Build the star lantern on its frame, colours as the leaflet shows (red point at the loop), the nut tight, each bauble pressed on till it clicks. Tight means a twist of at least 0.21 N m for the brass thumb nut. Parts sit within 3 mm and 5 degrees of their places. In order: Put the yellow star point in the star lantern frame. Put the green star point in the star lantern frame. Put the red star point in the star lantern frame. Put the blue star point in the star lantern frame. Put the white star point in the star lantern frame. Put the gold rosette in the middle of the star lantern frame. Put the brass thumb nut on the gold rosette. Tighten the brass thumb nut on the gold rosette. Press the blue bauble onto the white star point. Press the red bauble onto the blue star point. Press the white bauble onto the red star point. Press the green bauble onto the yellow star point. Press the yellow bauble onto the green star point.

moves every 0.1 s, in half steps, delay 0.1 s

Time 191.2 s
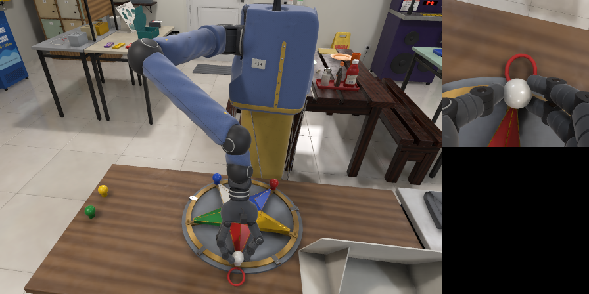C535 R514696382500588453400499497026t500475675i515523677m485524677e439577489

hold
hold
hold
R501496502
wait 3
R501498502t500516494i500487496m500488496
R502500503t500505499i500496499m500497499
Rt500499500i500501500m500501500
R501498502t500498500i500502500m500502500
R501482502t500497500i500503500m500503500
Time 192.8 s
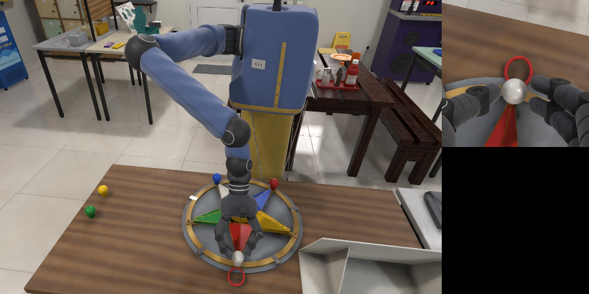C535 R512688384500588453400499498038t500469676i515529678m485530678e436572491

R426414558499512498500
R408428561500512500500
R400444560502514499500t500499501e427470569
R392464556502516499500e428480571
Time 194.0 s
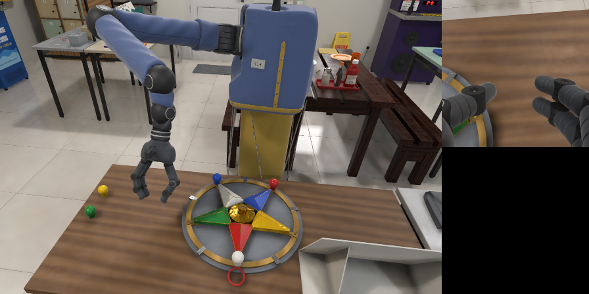C535 R444665418486589456405501531047t500464677i515534678m485534678e392559538

R380498548501518502500e457516574
R380506545500518503500e462522568
R381514542500518503500e465526565
R385532534500518503500e471534553
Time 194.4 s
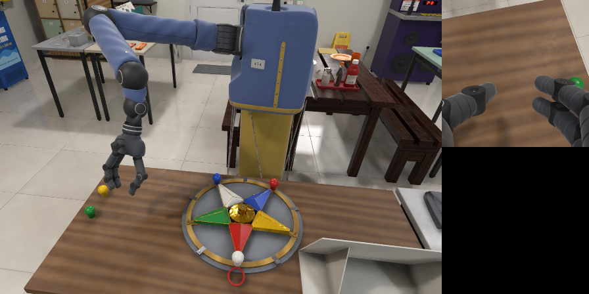C535 R417666428480589458410500543047t500464677i515534678m485534678e383563554

R388550526498518501500e476536541
R401566516498514501500
R413570509497512502500
R440554504497510502500
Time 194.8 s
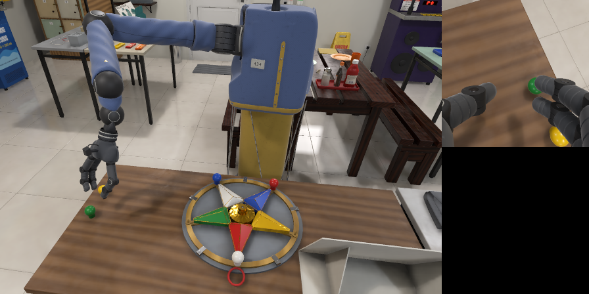C535 R392677433475588461416500554047t500464677i515534678m485534678e377570564

R464534503
R486514501498502501500
hold
hold
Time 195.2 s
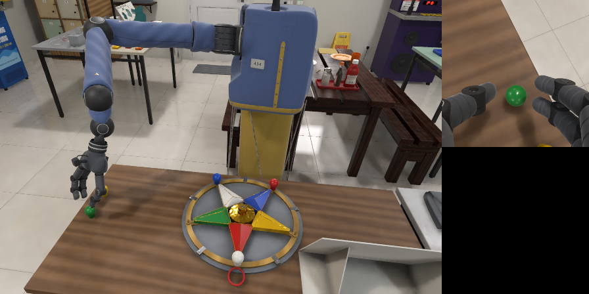C535 R382686434472588461419500558047t500464677i515534678m485534678e376575566

hold
hold
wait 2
R506496501
hold
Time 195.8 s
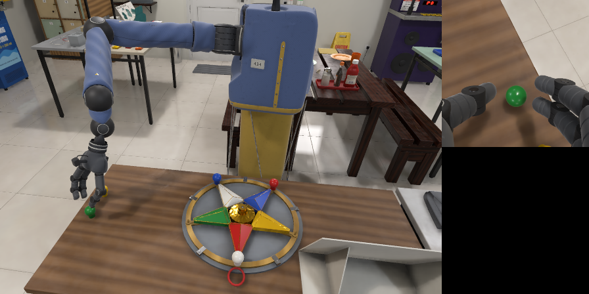C535 R382686434472588461419500558047t500464677i515534678m485534678e376575566

hold
hold
R502510503
R501528504
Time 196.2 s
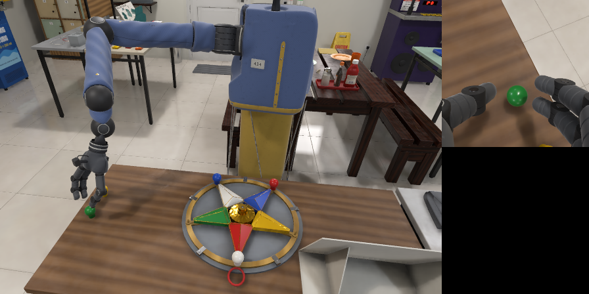C535 R383686434472588461419500558047t500464677i515534678m485534678e376575565

R501546504
R501556504
R502548503e501522489
R502534503e503510490
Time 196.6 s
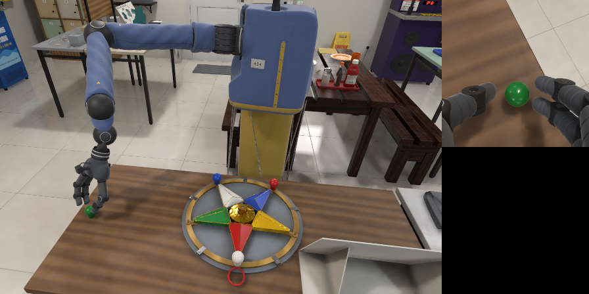C535 R383696434472588461419500558047t500464677i515534678m485534678e376579564

R502514503e501510494
hold
hold
hold
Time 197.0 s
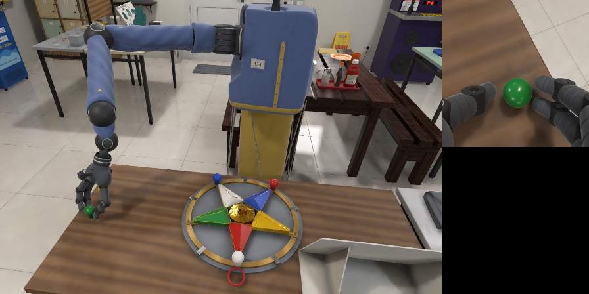C535 R383701435472588461419500558047t500464677i515534678m485534678e376580563

Rt500505500i500497501m500497501
Rt500506500i500496501m500496501
Ri500496500m500496500
Rt500506500i500494500m500494500
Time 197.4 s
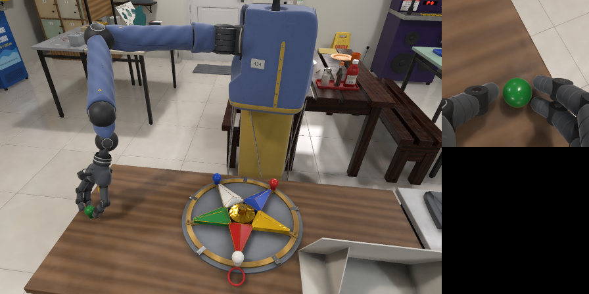C535 R383701435472588461419500558040t500469677i515531678m485531678e376580563

Rt500506500i500494500m500494500
R503494500t500506500i500495500m500495500
R503480500t500502500i500494500m500495500
R508462501500498500500t500505498i500496499m500496499
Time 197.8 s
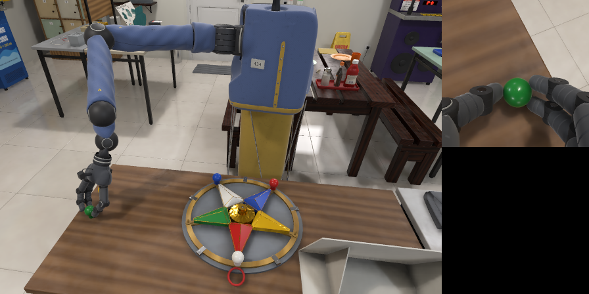C535 R383701435472588461419500558030t500474677i515527679m485526678e376580563

R533444500501494502500t500514495i500489497m500490497
R563436494501488502500t500523490i500483493m500484494
R594446488501482502500t500525489i500481492m500482493e511474479
R615464484501478502500i500480493m500481493e516480465
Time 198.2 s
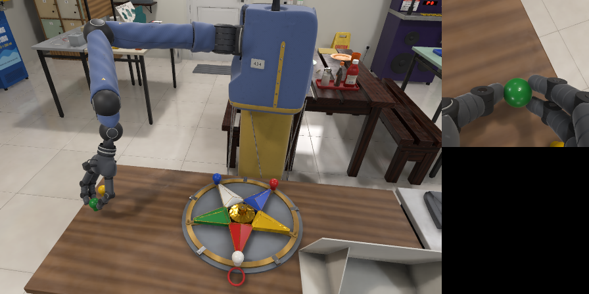C535 R392689434474587459415500553026t500476676i515525678m485524678e376576564

R623476483503476500500e520482457
R625484484503474500500t500524491
R625488484502474499500
R625492484502474499500
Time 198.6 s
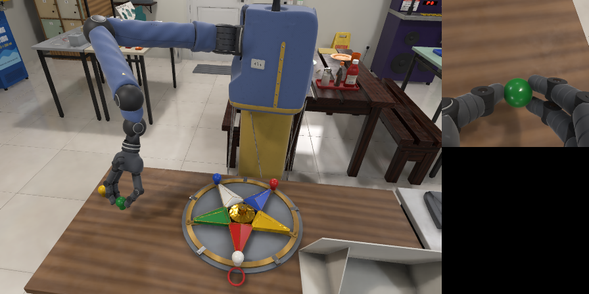C535 R419685430481588456407498536026t500476676i515525678m485524678e380571555

R623494485502474499500e525494450
R625496484500474497500e528494448
R627496485500474497500e529498447
R623498485499474498500e529502449
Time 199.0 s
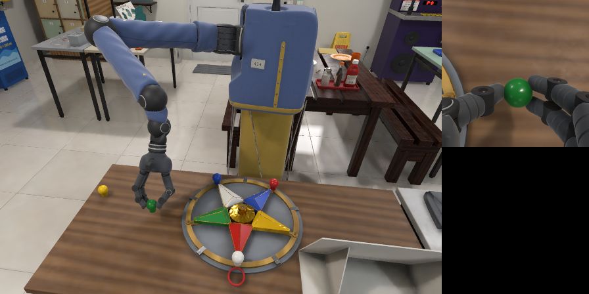C535 R446685426491588454402499517026t500476676i515525678m485524678e386569543

R625498484499474498500e532502447
R622498484499474498500e537504443
R626496483499474498500e540500444
R626494486500474497500e545504440
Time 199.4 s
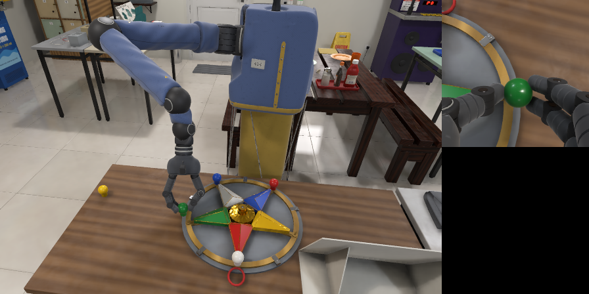C535 R473685422500588453400499498026t500476676i515525678m485524678e395569530

R626494486502474499500e546502442
R625494484502474499500e552502439
R625496484500474497500e553508441
R625494484500474497500e554508443
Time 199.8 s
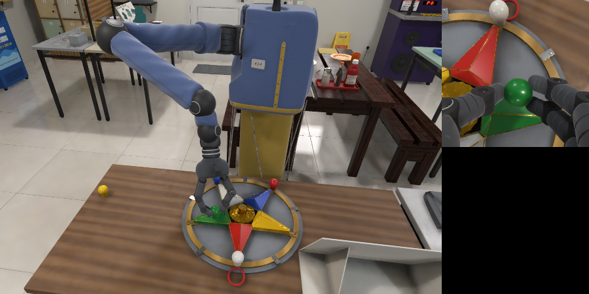C535 R500684419510589455402500479026t500476676i515525678m485524678e407568516

R625494484499474498500e561504442
R625496484499474498500e559508446
R625494484499474498500e561512448
R625492484499474498500e566508448
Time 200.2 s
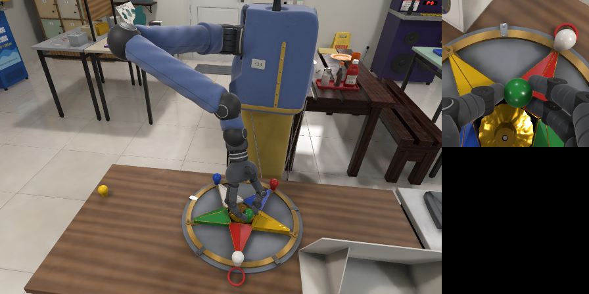C535 R527684415520588457408501460026t500476676i515525678m485524678e421568503

R626494486497474500500e573506448
R622494484497476500500e572510452
R614504487497478500500e571514455
R598516489497480500500
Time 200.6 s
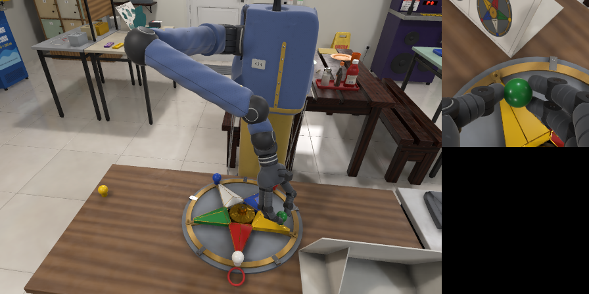C535 R554683411527588461418500443026t500476676i515525678m485524678e438568491

R558526493497488500500
R524532499
R504520502
R501504502500500500500
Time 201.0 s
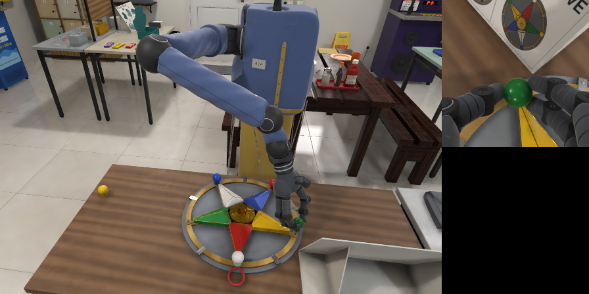C535 R565690410530588462422500437026t500476676i515525678m485524678e448572485

hold
hold
hold
hold
R500498503
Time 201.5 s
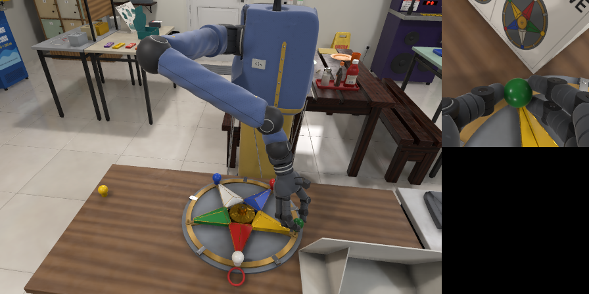C535 R565690410530588462422500437026t500476676i515525678m485524678e448573485

hold
R501498502
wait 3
R503502500
R504504502
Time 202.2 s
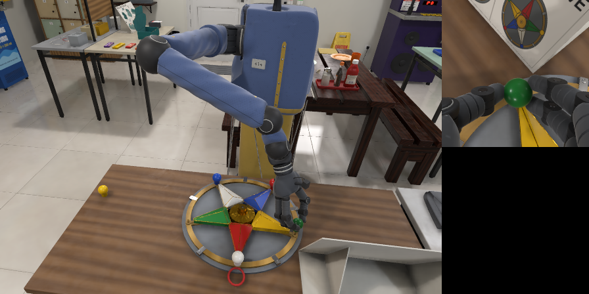C535 R564690410530588462422500437026t500476676i515525678m485524678e448573485

R504506502
R503508500
R501510502
R501510502
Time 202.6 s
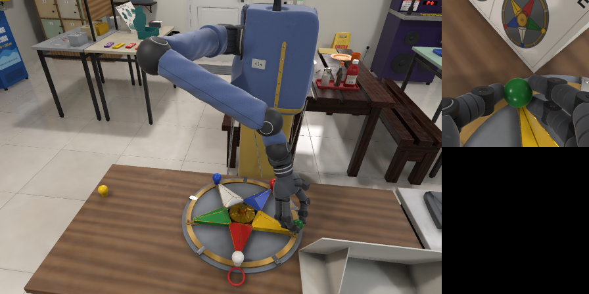C535 R565692410530588462422500437026t500476676i515525678m485524678e448574485

R501508502
R504508502
R504508502
R501508502
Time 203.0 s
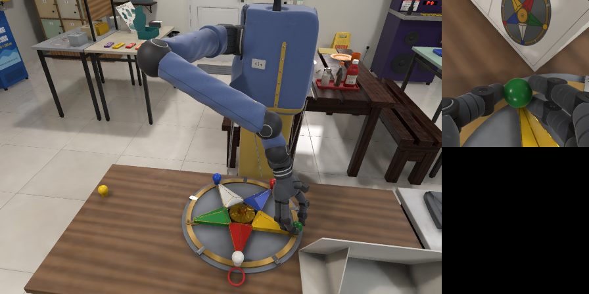C535 R565694410530588462422500437026t500476676i515525678m485524678e448576484

R501508502
R501508502
R501508502
R501512502
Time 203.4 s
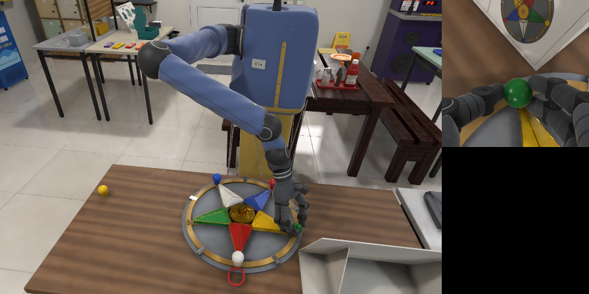C535 R565696410530588462422500437026t500476676i515525678m485524678e448577484

R501516502
R501520502
R501524502
R501526502
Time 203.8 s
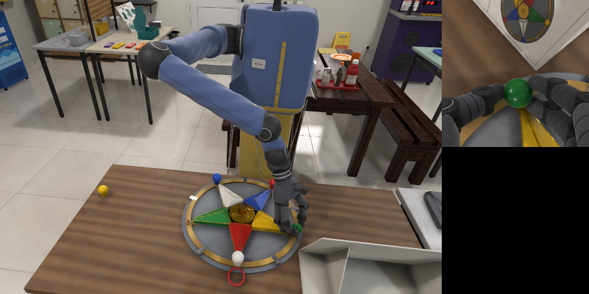C535 R565696410530587462422500437026t500476676i515525678m485524678e448578484

R503498500500500500500
hold
R503500500
R503500500501500502500
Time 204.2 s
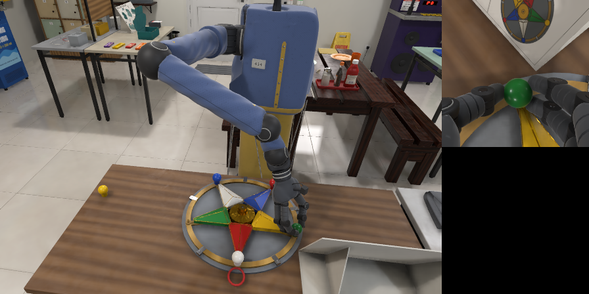C535 R565696410531587462422500437026t500476676i515525678m485524678e448578484

hold
hold
R501498502
hold
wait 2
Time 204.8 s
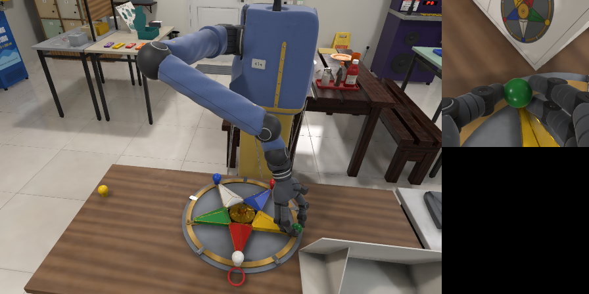C535 R565696410530587462422500437027t500475676i515526678m485524678e448578484

Rt500518493i500485495m500486495
R503500500t500506498i500495499m500495499
Rt500499500i500501500m500501500
R503498500t500498500i500502500m500502500
R501482502t500497500i500503500m500503500
R495460504501502502500t500496500i500504500m500504500
R470438513499508506500t500491500i500507500m500509500
R439428522500516510500m500507500
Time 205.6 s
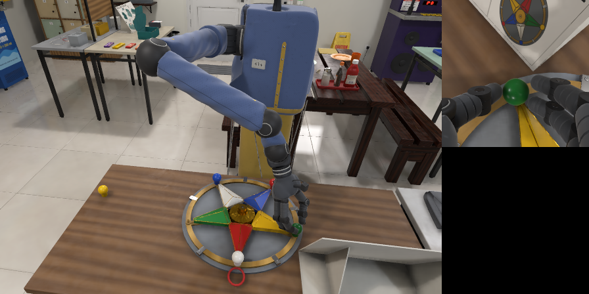C535 R563691410529588462421499439035t500471676i515529678m485528678e447575485

R411438529499524516500t500495500
R393454535498530517500m500501500
R383468538500530513500e454456538
R377478537502530509500e443468544
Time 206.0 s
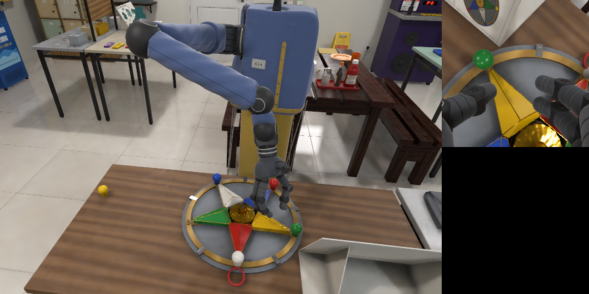C535 R542679417513589456412490454047t500465677i515534678m485534678e440562491

R374488537504530505500e432482550
R373494538504530502500e423494557
R374496537503528500500e420500563
R373498538503528498500e417506569
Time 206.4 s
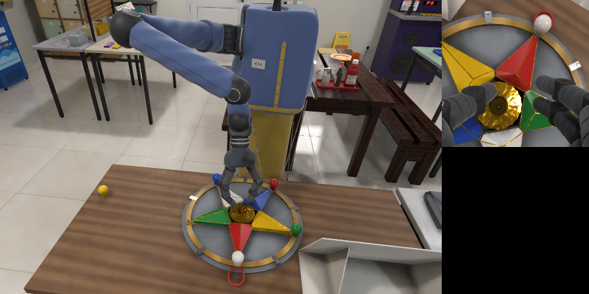C535 R514677425502590456404490474047t500465677i515534678m485534678e425557503

R375498539503528498500e421508571
R374500540502528499500e425506576
R374498537502528499500
R374498537502528499500
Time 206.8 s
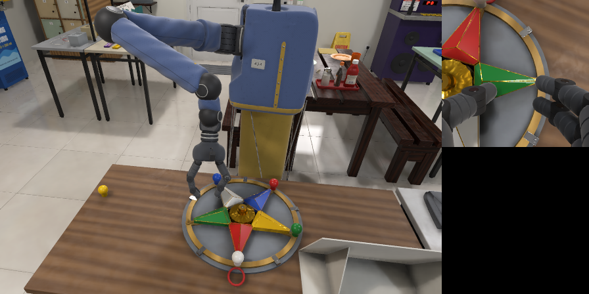C535 R486677433495590458400492495047t500465677i515534678m485534678e407558519

R375498539502528499500e433514583
R375498539502528499500e438514584
R374496537500528500500e440512589
R374496537499528498500e446516590
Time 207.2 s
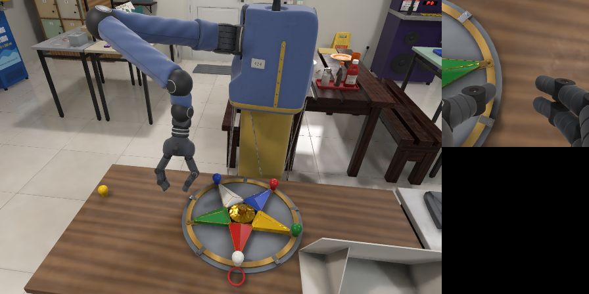C535 R458677441489591460401495515047t500465677i515534678m485534678e392560538

R375496539499528498500e450520589
R374498540499528498500e455524588
R377500537497528500500e460526585
R377504537497528500500e466526580
